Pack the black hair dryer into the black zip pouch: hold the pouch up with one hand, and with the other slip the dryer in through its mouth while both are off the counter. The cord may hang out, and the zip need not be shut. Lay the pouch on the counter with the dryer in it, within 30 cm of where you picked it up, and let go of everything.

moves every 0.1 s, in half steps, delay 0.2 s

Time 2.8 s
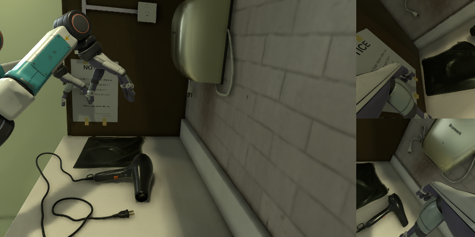C517 R452548449500600500586500550093t515490622i521603619m504605623r487605619l472601598e401552380 L393579544500600500413500450093t515510622i521397619m504395623r487394619l472398598e326545599

hold
R498502501499498498500t500504500i500497501m500496500r500496500l500498501 L499494498503500501500t500496500i500503501m500504500r500504500l500502501
R498506501498496497500t500507500i500494502m500493500r500493500l500495503 L499484494504498502500t500493500i500506502m500507500r500507500l500505503
R496512500497492495500t500510500i500491503m500490500r500490500l500493504 L501470486508496507500t500490500i500509503m500510500r500510500l500507504e522458478
R493520500493486492500t500511500i500490503m500489500r500490500l500494503 L502454480515494510500t500489500i500510503m500511500r500511500l500506503e526422462
R491530501490480487500t500511500i500489502m500489500r500489500l501493503 L507438468519490512500t500489500i500511502m500511500r500511500l501507503e530392441
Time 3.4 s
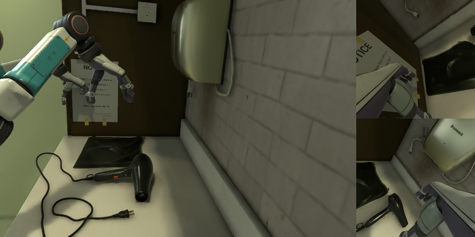C517 R452549449502600499585499552089t515495622i521599620m504600623r488600620l472598600e401552380 L393577543498600502414499449089t515505622i521401620m504400623r488400620l472402600e327544598

R490538503488474484500t500511500i500489501m500489500r500489500l501492503 L513426458522488515500t500489500i500511501m500511500r500511500l501508503e531372415
R489542502488472484500t500510500i500490501m500490500r500490500l501491503 L523426447523486516500t500490500i500511501m500511500r500511500l501509503e530370392
R489544502488472484500i500494500m500495500r500496500l500496501 L533430441523486516500t500493500i500506500m500505500r500504500l500510503e530386376
R488542503487470482500t500501500i500498500m500500499r500497500l500497501 L543444438520488514500t500494500i500505500m500505500r500504500l500503501e529412372
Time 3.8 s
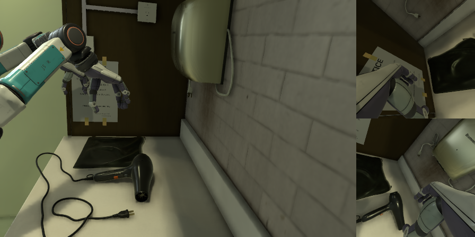C517 R450557449513599492575496566063t515508622i521586623m504586623r488587620l472589604e397554376 L395562536487598517418499442063t515492622i521414623m504414623r488414620l472411604e334521585

R488542503487470482500t500506500i500493500m500497500l500497501 L552462437513492511500t500502500i500502500m500501500r500503500l500503501e531440378
R489544504487472482500t500495500i500499500m500498500l500503499 L561476439508498507500t501487498i500510500m500507499l500502500e537470393
R489544504487472482500t500499500l500501500 L570488438505502501500t500503500i500501500m500502500e550502411
R489544504488470484500t500502499i500501500m500499500l500499500 L577506441501506497500t499500500l500501500e565540441
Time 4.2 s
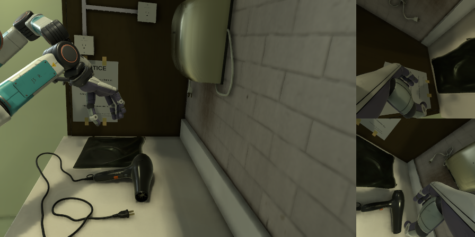C517 R449567450529595486557494582051t515514622i521579623m504582623r488582620l472584606e391557370 L405551522476593528423499436052t515487622i521420623m504419623r488419620l472417606e341501557

R489544502488470484500t500502500i500502500 L580522446495510496500t499503500l500502501e566556462
R489542502487472482500i500501500 L578536459493514495500e556556472
R488540503490474483500l500499501 L574546468490516492500t500499500l500501500e549560485
R488542503488474484500l500498501 L573560478488516491500l500499500e543564498
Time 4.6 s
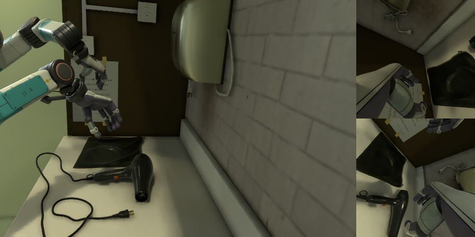C517 R447576450545588485537497593051t515514622i521580623m504581623r488582620l473584606e384558366 L423554509478593529420499440048t515484622i521421623m504421623r488420620l472420607e354507541

R489544502487472482500l500499500 L574570487488516491500e541570506
R489544502487472482500 L570576494488516491500e539580515
R489544502488472484500l500501500 L564578495485516490500l500499500e534584519
R489546504488472484500 L561582501485516490500e527576519
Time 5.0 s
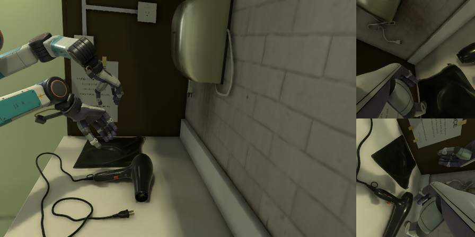C517 R445586451559580488516502599052t515513622i521581623m504581623r488582620l472582606e378558362 L439568504486596523413499450048t515484622i521421623m504421623r488420620l472420607e364521539

R491548508488472484500 L559584505486516492500e520574518
R493550511488474484500 L552584509486514492500e518582522
R495554515489476485500 L545582513487512494500
R493550516490480487500 L540580516489510493500
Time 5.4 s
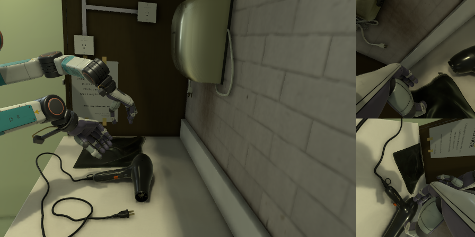C517 R443596453571570495495511599052t515514622i521581623m504581623r488582620l472583606e374558360 L453586504493599514408499461048t515484622i521421623m504421623r488420620l472419607e370538541

R495542515492484491500 L534580515489510493500
R495530512494488494500 L531576514490508494500
R498520508497492495500 L527570514491506496500
R498510504 L519558512492506498500
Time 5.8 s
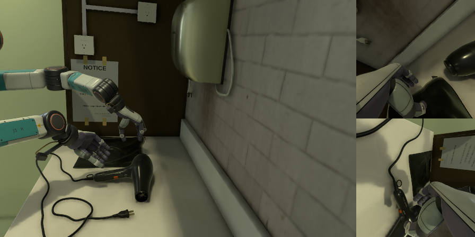C517 R443607456577564501482519597052t515514622i521581623m504581623r488582620l472583606e376558361 L462604506498600506405500468048t515484622i521421623m504421623r488420620l472419607e372553545

R498502501500498500500 L512544512494504497500
L507530508
L504520507499502498500e499522503
L502510503499502498500e499518503
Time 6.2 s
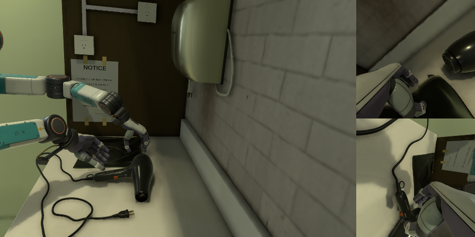C517 R442608457578562503480520596052t515514622i521581623m504581623r488582620l472583606e377559361 L466616509499600501404500472048t515484622i521421623m504421623r488420620l472419607e372563546

hold
hold
L499500498
hold
L497502499
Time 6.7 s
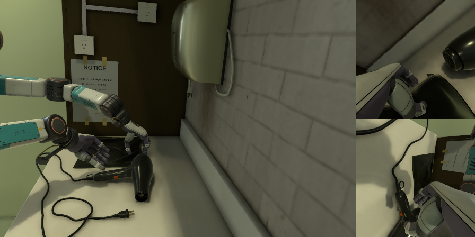C517 R442608457578562503480520596052t515514622i521581623m504581623r488582620l472583606e377559361 L467618509500600500404500473048t515484622i521421623m504421623r488420620l472419607e372566546

L495504499
L494506497
L495508496
L496510498
